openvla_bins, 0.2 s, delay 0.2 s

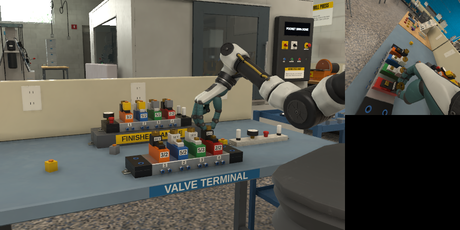R 115 33 1022, 0 98 18, -97 5 -24, 17, tips 14 30 124, 24 61 126, 6 63 125, -10 42 56, -22 41 51. Base. Camera 323, 0 -99 -17

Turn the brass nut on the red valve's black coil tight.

128 128 128 128 209 142 6 128 128 128 128 128 128 128 128 128 128 128 128 128 128 128 128 128 128
